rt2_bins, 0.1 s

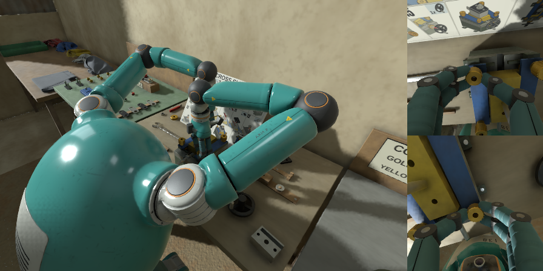R 299 -54 957, 0 -1 -100, -31 -95 1, 13, tips 0 -17 145, 12 13 146, -12 13 146. L 430 45 958, -1 0 -100, -16 -99 0, 13, tips 0 16 145, 12 -15 146, -12 -13 146. Base. Camera -96 -437 1453, 58 54 -61, 69 -72 2

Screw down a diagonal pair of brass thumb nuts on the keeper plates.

0 128 128 129 128 128 128 234 128 120 131 128 134 131 128 134 130 128 128 129 128 128 128 233 128 137 132 128 121 131 128 122 130 128 128 128
